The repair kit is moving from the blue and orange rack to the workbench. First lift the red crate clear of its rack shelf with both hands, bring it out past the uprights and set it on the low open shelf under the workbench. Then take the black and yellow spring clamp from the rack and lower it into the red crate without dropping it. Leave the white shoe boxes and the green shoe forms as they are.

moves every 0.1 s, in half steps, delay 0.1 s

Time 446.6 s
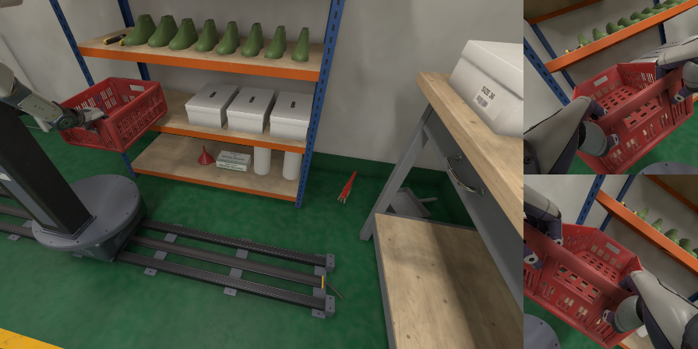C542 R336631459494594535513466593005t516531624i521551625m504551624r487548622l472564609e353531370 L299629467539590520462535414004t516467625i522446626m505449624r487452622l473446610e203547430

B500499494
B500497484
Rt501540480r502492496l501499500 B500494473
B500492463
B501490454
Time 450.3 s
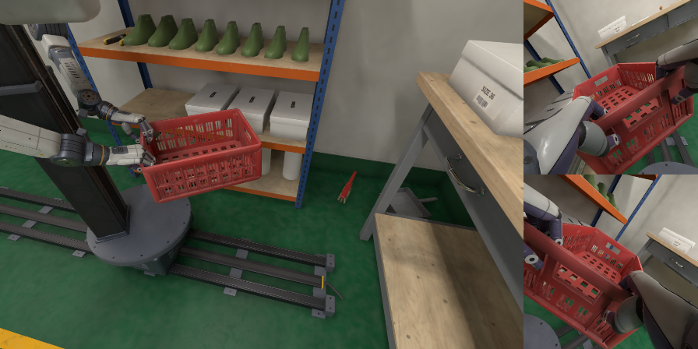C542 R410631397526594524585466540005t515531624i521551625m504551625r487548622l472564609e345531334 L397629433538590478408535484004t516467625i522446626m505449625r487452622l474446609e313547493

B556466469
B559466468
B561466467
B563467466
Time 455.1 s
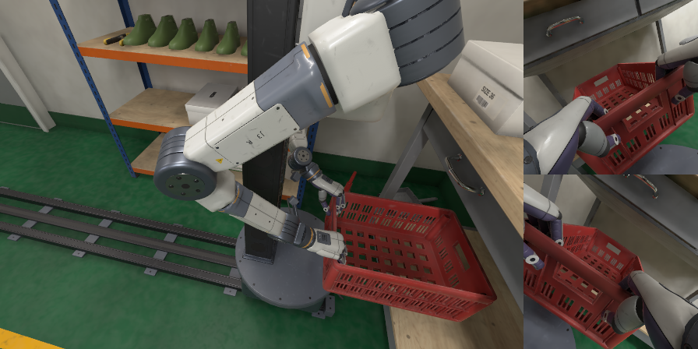C542 R559662339534594506594467487005t515531624i521551625m504551624r488548621l472562609e471562321 L568660376520590462414535537005t516467625i522446626m505448625r488453621l474446608e530578471

R500540500e502542490 L500538500e504542503
R500534500e499538492 L502532500e503540505
R500536500e499540492 L502536500e503540505
R500538500t500540481m501499500r501493496e499542492 L500536502e502540502
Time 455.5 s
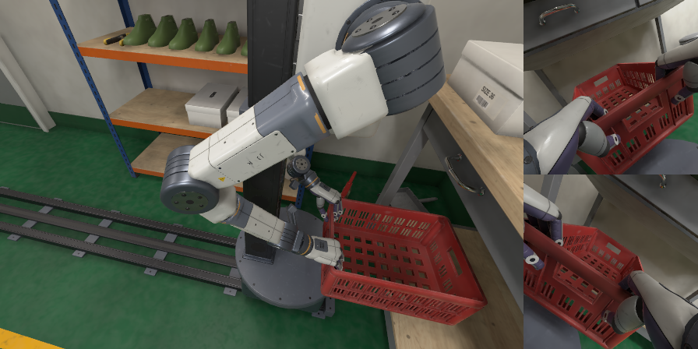C542 R559671339534594506593467488005t515531624i521551625m504551624r488548621l472562609e471571321 L568669376520590461414535537005t516467624i521446626m505448625r488453621l473446609e530587471

R500538500e499542492 L500536500e502540502
R500538500e499542492 L502536500e502540502
R500540500e500542490 L502538500e504542503
R500538500e499542492 L500536502e503540505
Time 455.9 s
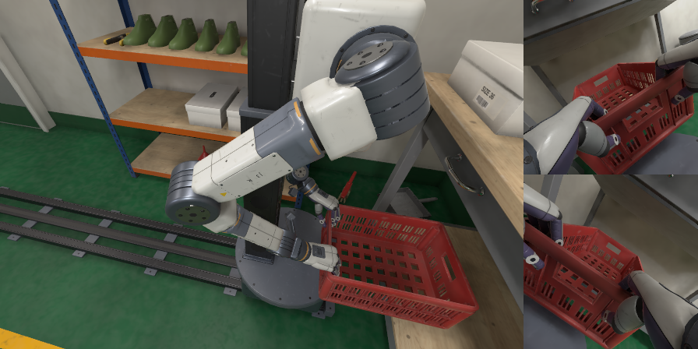C542 R559680339534594506593467487005t515531624i521551625m505551625r487548621l472562609e471580321 L568678376520590461414535538005t516467624i521446626m505448625r488453621l473446609e530596471

R500530498e497536493 L500530502e501538506
R500522498e493530493 L500522500e497532508
R502512498e497520491 L502510500e501522504
Re502508490 Le504508503
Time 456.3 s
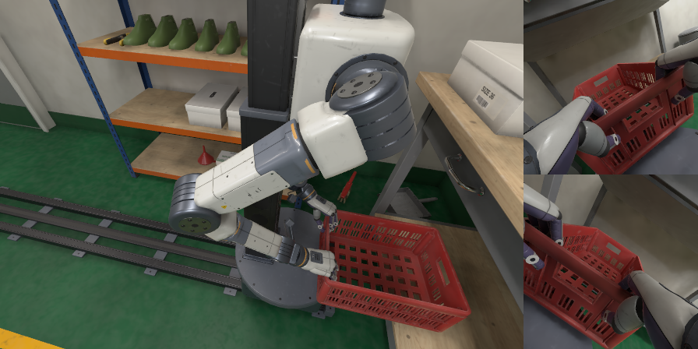C542 R559688339534594506594467487005t515531624i521551625m505551625r487548621l472562609e470588322 L568686376519590461414535538005t516467624i521446626m505448625r488453621l473446609e529604471

R500498500e502502490
Re502502490
Re502502490
Re502502490
Re502502490 Li498525487m500502499r501503499
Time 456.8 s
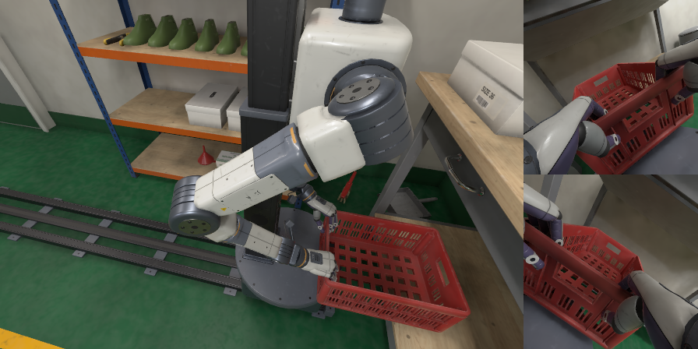C542 R559688339534594506593467487005t515531624i521551625m505551625r487548621l472562609e470588322 L568686376520590462414535538005t516467624i521446626m505448625r488453621l473446609e529605471

Re502502490
R507498497498500489500e504506489 L506498499
R524500490497500485500e513518482 L524498492497496493500
R546502480497500483500e523528476 L544498483495494493500
R566502471497500485500e528536479 L563498477497494495500
R579502465498498489500e536542482 L577498469497494495500
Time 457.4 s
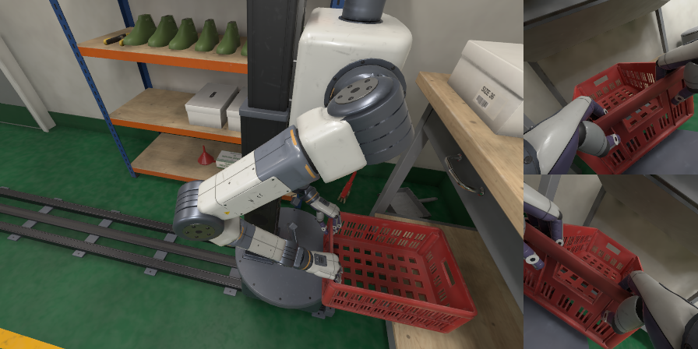C542 R565689337537593506592464488005t515531624i521551625m505551625r487548621l472562609e473592320 L572687374522590461414536536005t515467624i521446626m505448625r488452622l473445609e531606469

R588500461498498489500e542546483 L585498466496494497500e521528463
R593500458498498489500e548548482 L588498463496494497500e524530457
R593502458498498489500e552548479 L590498463496494497500e528530456
R594500460498498489500e557548476 L590498463496494497500e534530455
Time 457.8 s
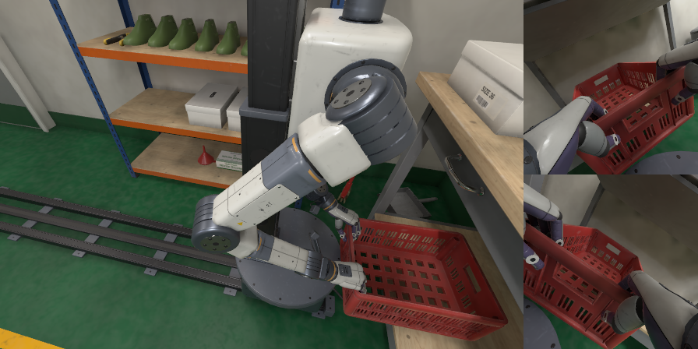C542 R583690329537593507593463490005t515531624i521551625m505551625r487548621l472562609e481601319 L590688367523590462413537534005t515467624i521446626m505448625r488452622l473445609e534612461

R594500460498498489500e561546474 L590498463496494497500e541528454
R595500458498498489500e566544471 L590496463496494497500e546528455
R592500460498498489500e568540469 L590496463496494497500e552526456
R592500460498498489500e572538472 L590496463496494497500
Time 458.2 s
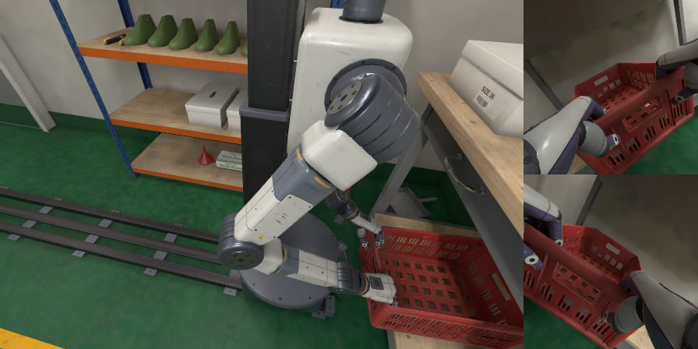C542 R603691321537593508593464493005t515531624i521551625m505551625r487548621l472562609e494611315 L608689359524589462413537532005t515467624i521446626m505448625r488452622l473445609e543618451

R591500459498498489500e575534481 L587496465498494498500
R593500458500496490500e578532485 L588496463
R601500457e589530477 L587494465497494495500
R614500455500494488500t500540480r502494497l501498500e604526453 L583494466i498522489l499504499
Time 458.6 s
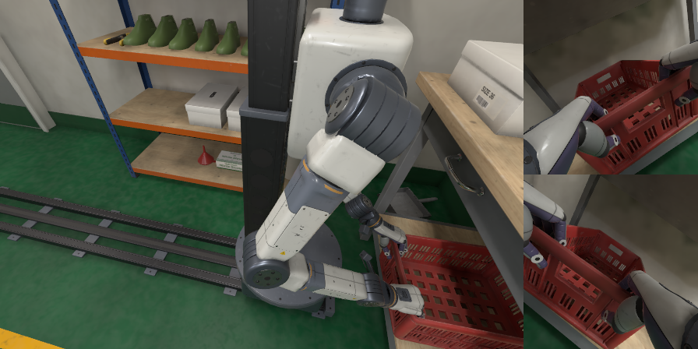C542 R618692314536593508593464494005t515531624i521552625m505551625r487547621l471561609e506617310 L627690351524590463412536530005t514468625i521448625m505449625r488452622l472443609e556623442

R596502462e590516441 L565498475496492497500
R553504475e554502436 L542502483
R527506486496500489500e534494433 L524508490
R516510493e527492438 L513514496
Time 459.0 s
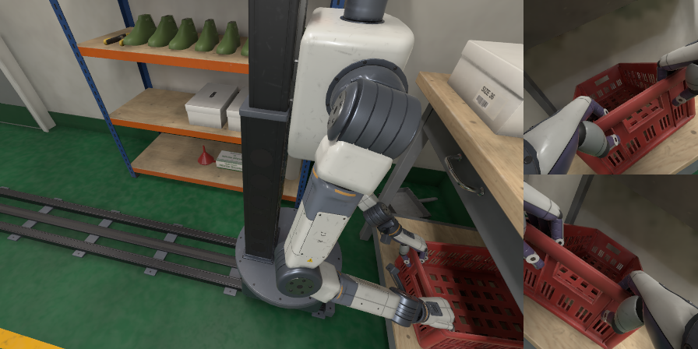C542 R636695307536593510593464496005t515531624i521551625m505551625r488548621l472562609e524621306 L641692345525590464411536528005t515467624i522446626m505448625r488452622l473445609e566624433

R509514497e523488439 L506518501
R505508497496500501500t499527490i499488495r501496498l500498500e513492448 L502516500496500501500t502472489i498516493r500502499l499501500
Rt499507498i500497499m500501500r500499500l500499500e497506516 L500508498t500493499i499504499m500501500r500501500
Rt498499500i500502500m500502500r500502500l499500500e484520558 Lt499502500i500499500m500499500r500498500l498498500
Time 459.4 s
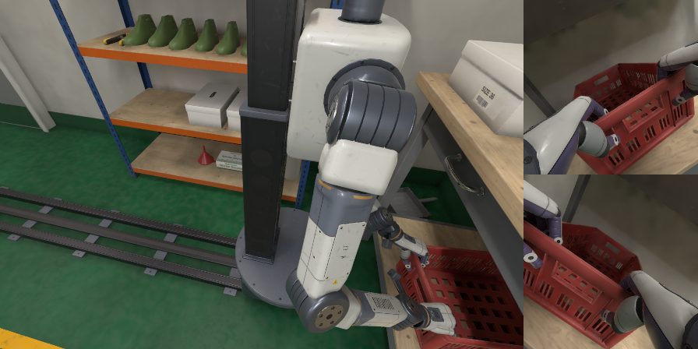C542 R638699304536593509593464496005t517531624i521551625m505551625r488548621l473563609e531618289 L642696343525590464411537528005t516467624i522445626m505448625r488452622l475445609e568624428

Rt498498499i500504500m500504500r500504500l499503500 Lt499504500i500497500m500496500r500496500l498496500
R497490518t499496499i500509500m500509500r500507500 Lt499506499i500493499m500490500r500493500l498491500
Rt499489499i500519500m500518500r500522501l499514500 Lt499514499i500482499m500482500r500481501l498486500
Rt499490500i500518500m500516501l500509500 Lt499511499i500483498r500484500l499486500
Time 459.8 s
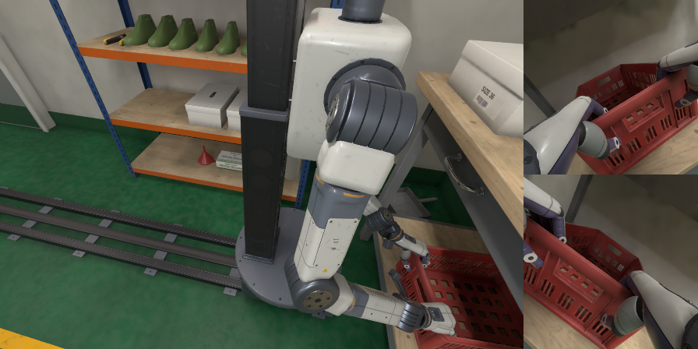C542 R638700306536593510593464497015t515525624i521555625m505555625r488551621l472565609e529621299 L643697344525590464411536528013t515471625i521442626m505444625r488449622l474440609e568624429

Rt499493500i500511500r500514500 Lt500504500i500491500r500490499l499488500
Rt500502500i500503500r500505500 Lt500498500r500492499l500488499
Rt500505500m499501500
Rt500505501 Li500502500
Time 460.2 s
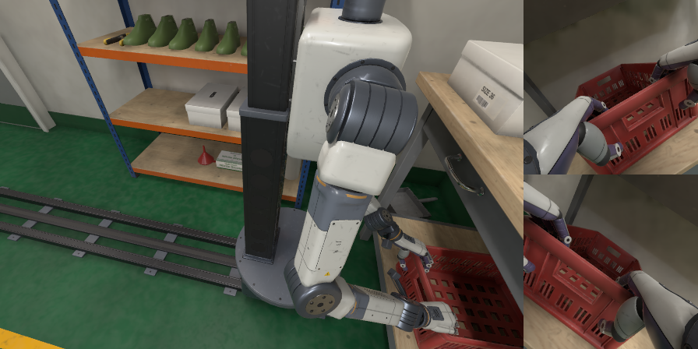C542 R638699306537592509593463497039t515517624i521572625m505571625r488571622l472574610e529620297 L642697344526590464411537527037t515480624i521427626m505429625r488433621l473424609e568624429

hold
hold
Rt500501500
Lt500499500l499501500
R500494502t500493500i500507500m500507500r500508500l500507500 L500492500t500506500i500493500m499492500r500493500l499499500
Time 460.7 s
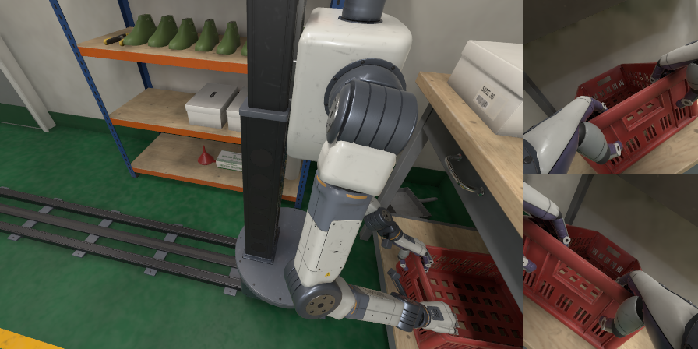C542 R638699306537592509593463497035t515522625i521572625m504571625r488571622l472574610e529620297 L642697344526589463411537527034t515478624i521429626m505429625r488428621l473419608e568624429

R502474502t500493500 L500474500
R500454500 L500454500l500499501
R498444498 L498444500m500498500
R498440500 L498440502l500501501
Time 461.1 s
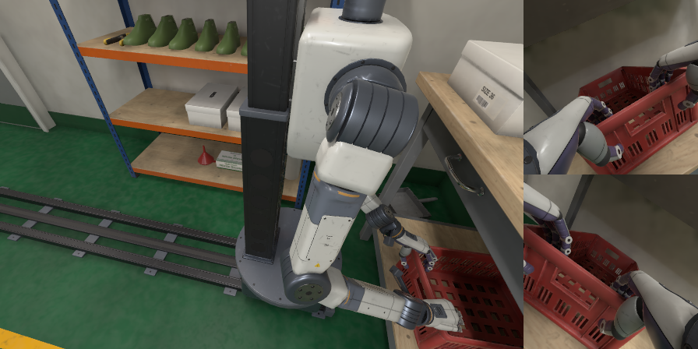C542 R638694307537592510593463497047t515516625i521578625m504577625r488579622l472580610e525622305 L642692344525589463411537527046t515484624i521422626m504422626r488422621l472418608e567624432

R497438504e479500541 L494444501
R496438511t500504500m500499500r500496500l500496500e474496518 L481454505
R489440527500494500500t501514498i500495499m500497499e470492495 L453478514502496500500
R484442544498486498500t500503500i500499500m500499500e467490482 L429500520504492501500
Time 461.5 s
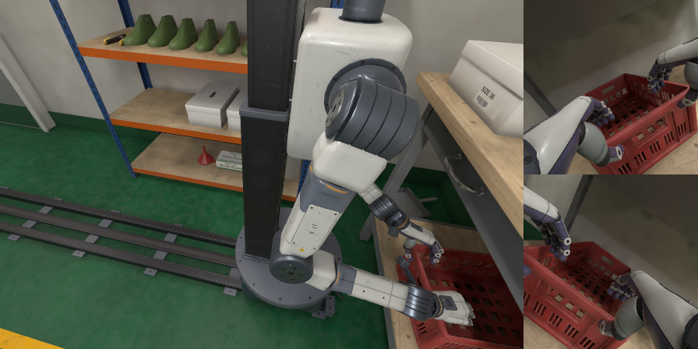C542 R637680308537592509593463497047t515516625i521579625m504578625r488578622l472580610e520622314 L640680345525590463411536527048t515484624i521422626m504421626r488421621l473419609e566624439

R478442553498484498500t501514497i500493499m500496499e466488476 L413514523504490499500
R477446559500484500500t500495501i500499501m500498501e469488478 L408522526504490499500
R477448559500484500500m500499500e475488481 L406526526504492501500
R479448561500484500500e479490482 L406526526504492501500
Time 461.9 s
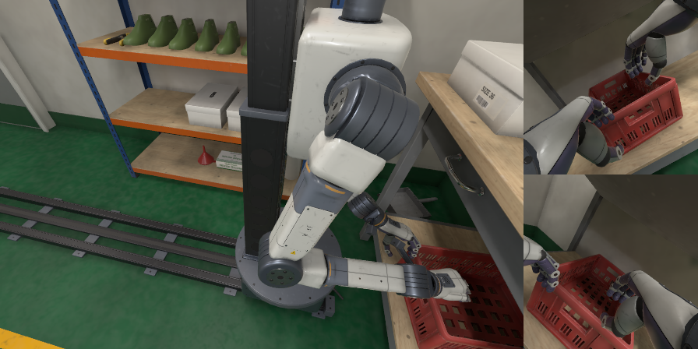C542 R633668318537592512592462507031t516527623i521573625m504574625r488575622l473577610e513619311 L623682350528591468409536522048t515484624i521422626m504421626r488421621l473419609e550622441

R479448563500482500500 L408528528504490501500
R478448565500482500500 L411532533504490499500
R479446571498480500500 L416536536506490499500
R482448576498476498500 L426540540506486501500
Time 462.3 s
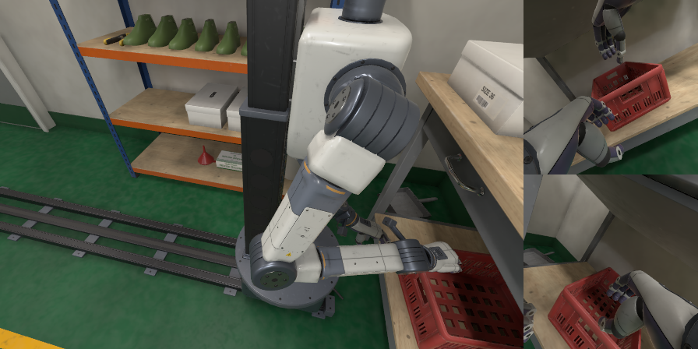C542 R628656332535592516591462519040t515519625i521575626m504575625r488575622l473577610e509617309 L603688357530591473408535517048t515484624i521422626m504421626r488421621l473419609e536618444

R483450582498470498500 L436542539506484501500
R485452585498468500500 L450544542508482499500
R489454587498468500500 L459548546510482500500
R491456588498468500500e538514503 L465550547510482502500
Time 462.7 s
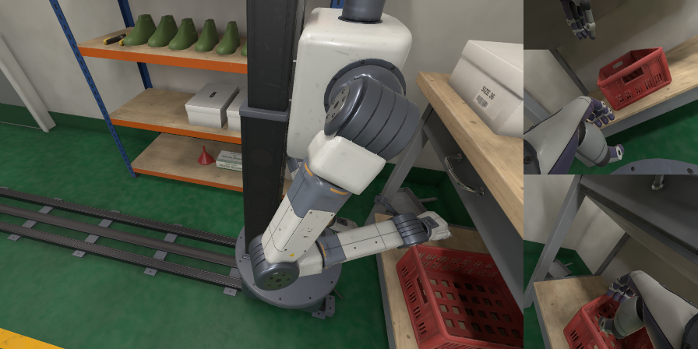C542 R624645350532592521584462538040t515519625i521575626m504575625r488575622l473577610e510618309 L589697366533592481407535508048t515484624i521422626m504421626r488421621l472419609e530616444

R492460582498468500500e541514507 L472546546508482501500
R491466572500472500500e544512502 L477540541506486501500
R495474554500480500500e541508485 L483530529506490501500
R496484534500488500500e535504476 L489520516504492501500
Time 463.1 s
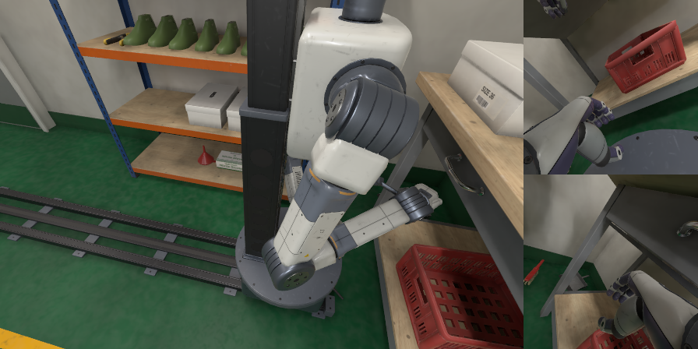C542 R622637368527593526573463557040t515519625i521575626m504575625r488575622l473577610e519621310 L582707376534593490406534498048t515484624i521422626m504421626r488421621l472419609e529615441

R500494514500494500500 L495508507502496500500
R499500504
R500500500
hold
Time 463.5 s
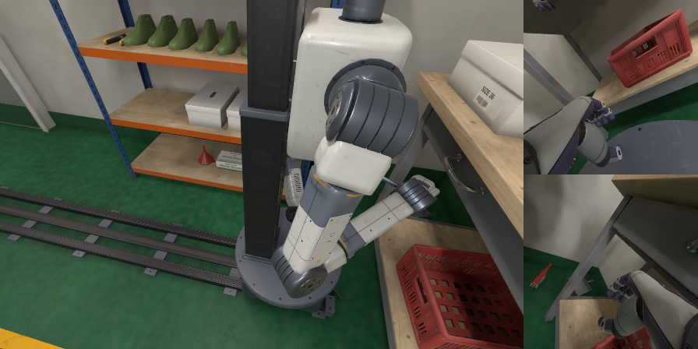C542 R621635372526593527570463561040t515519625i521575626m504575625r488575622l473577610e524621307 L581709378534594493406534496048t515484624i521422626m504421626r488421621l472419609e529616439

Le509504504
L500502500e523508510
Le530512511
Le532512514
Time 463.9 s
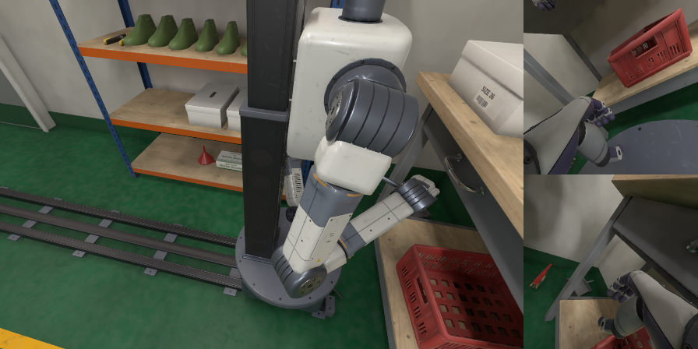C542 R621635372526593527570463561040t515519625i521575626m504575625r488575622l473577610e524621307 L581709378534594493406534496048t515484624i521422626m504421626r488421621l472419609e532616441

hold
Le511504504
hold
hold
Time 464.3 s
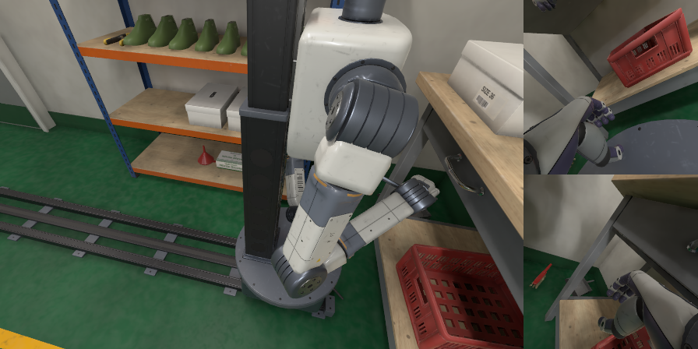C542 R621635372526593527570463561040t515519625i521575626m504575625r488575622l473577610e524621307 L581709378534594493406534496048t515484624i521422626m504421626r488421621l472419609e536618442

hold
R500500502
B498500504
B495500510
R500500500 B491500516
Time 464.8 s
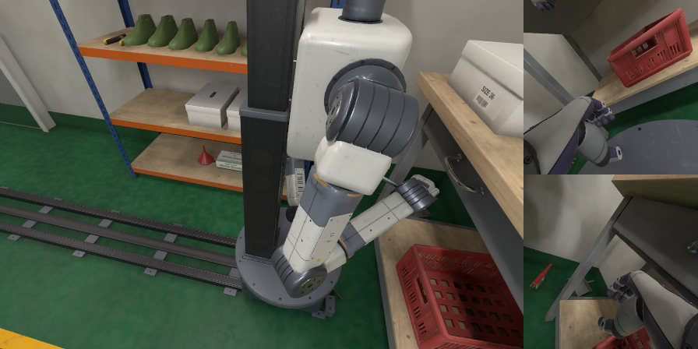C542 R621635373525593528570463561040t515519625i521575626m504575625r488575622l473577610e524621307 L580710378534594493406534495048t515484624i521422626m504421626r488421621l472419609e536618443

B487501522
B484501527
B480500532
B477501538
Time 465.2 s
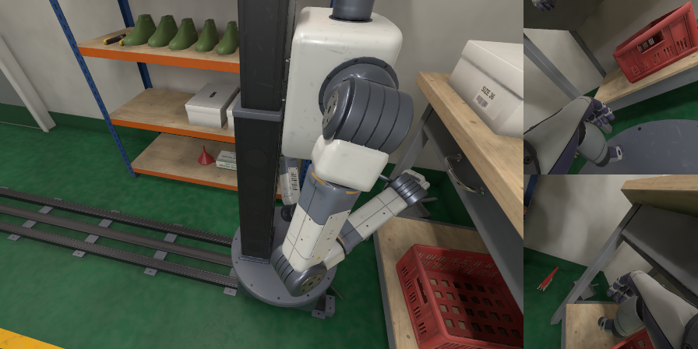C542 R616635380524593529566463566040t515519625i521575626m504575625r488575622l473577610e523621308 L575710383535594495407534489048t515484624i521422626m504421626r488421621l472419609e527618444

B473503543
B468504548
B465506551
B461508556
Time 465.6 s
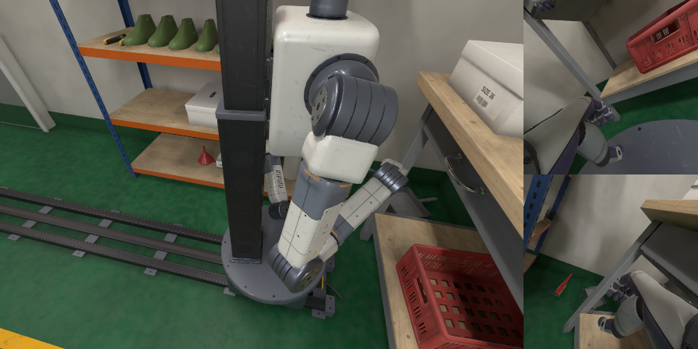C542 R604635394520593532556463574040t515519625i521575626m504575625r488575622l473577610e521621310 L563710391535594500409534477048t515484624i521422626m504421626r488421621l472419609e507618446

B456510562
B454514564
B450518568
B447521571
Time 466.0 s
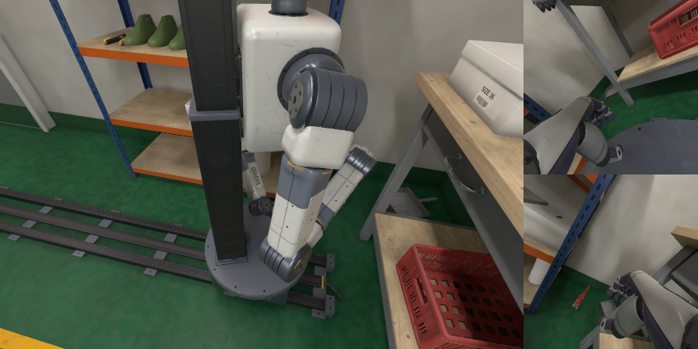C542 R582635414513593535542463583040t515519625i521575626m504575625r488575622l473577610e516621317 L542710404534594506414534461048t515484624i521422626m504421626r488421621l472419609e477618447

B444525575
B443530576
B443536578
B444540579
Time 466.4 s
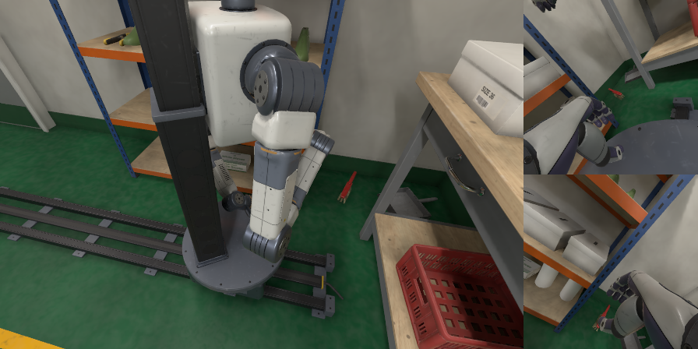C542 R548635437505593537522463590040t515519625i521575626m504575625r488575622l473577610e505621328 L511710419532594514425534443048t515484624i521422626m504421626r488421621l472419609e438618446

B444544581
B447548581
B449552581
B452555582
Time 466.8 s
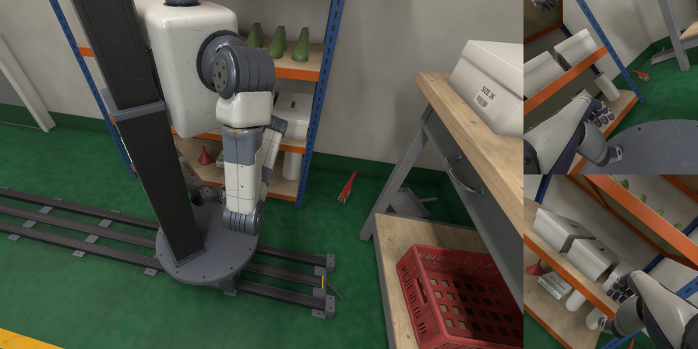C542 R504635462496593537499463593040t515519625i521575626m504575625r488575622l473577610e490621345 L473709434528594521442534426048t515484624i521422626m504421626r488421621l472419609e396618443

B457558581
B461560580
B465560579
B470559577
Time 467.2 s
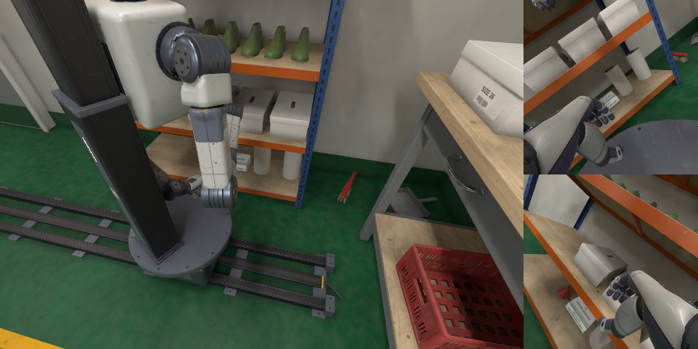C542 R456635482487593535476463590040t515519625i521575626m504575625r488575622l473577610e471621366 L433710448522594527462534414048t515484624i521422626m504421626r488421621l472419609e355618437

B475559576
B480557573
B484554570
B488551567
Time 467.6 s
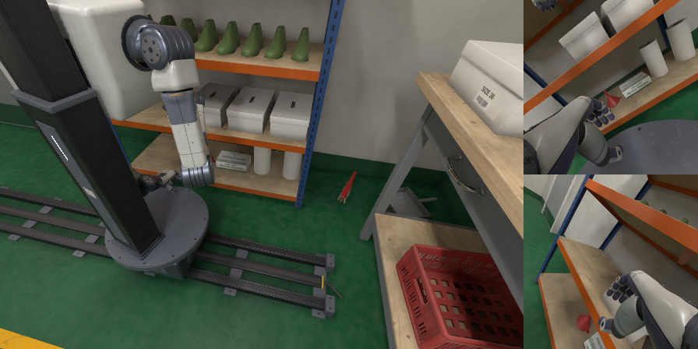C542 R410635497479593531456463582040t515519625i521575626m504575625r488575622l473577610e452621387 L395710459515594532483534407048t515484624i521422626m504421626r488421621l472419609e322618430

B492547562
L500500500 B495542558
B497539554
B499535550
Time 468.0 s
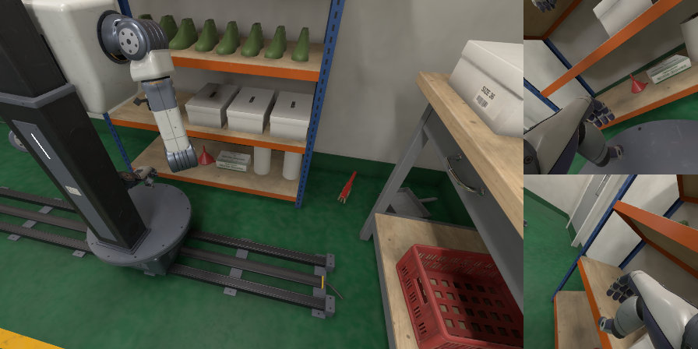C542 R372635505474593526441463572040t515519625i521575626m504575625r488575622l473577610e435621406 L365710465508594534501534406048t515484624i521422626m504421626r488421621l472419609e300618423

B500530544
B501526540
B502522535
B502518529
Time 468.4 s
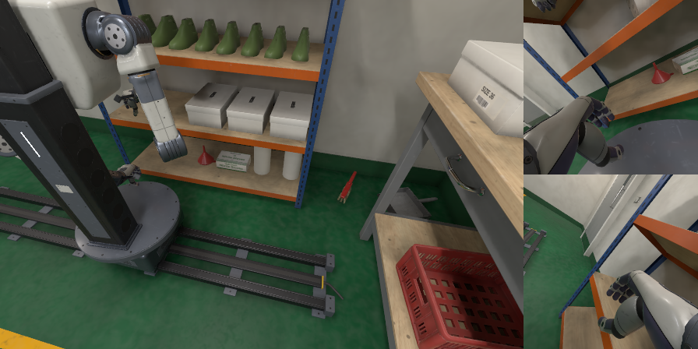C542 R346635509470593522431463563040t515519625i521575626m504575625r488575622l473577610e422621419 L345709468503594535515534407048t515484624i521422626m504421626r488421621l472419609e286618417

B502515524
B502511518
B502508513
B501504507
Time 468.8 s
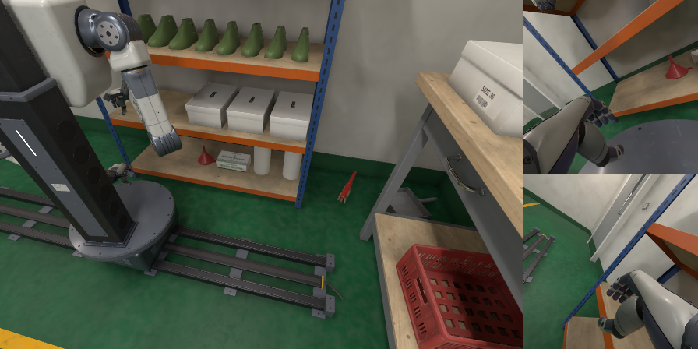C542 R333635510469593520427463557040t515519625i521575626m504575625r488575622l473577610e416621426 L335710469501594535522534409048t515484624i521422626m504421626r488421621l472419609e280618413

hold
hold
hold
hold
